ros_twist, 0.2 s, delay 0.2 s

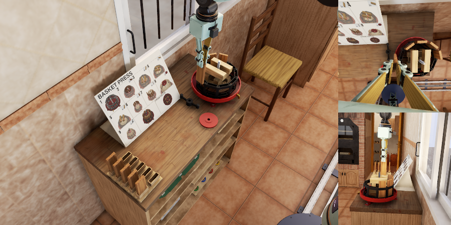R 930 -72 1140, -1 1 -100, -18 -98 -1, 11. Camera 375 819 2051, 41 -47 -78, -77 -64 -1

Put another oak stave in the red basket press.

twist: {linear: {x: 0.007, y: -0.033, z: -0.026}, angular: {x: 0.01, y: -0.01, z: -0.14}}
gripper: {position: 0.000}
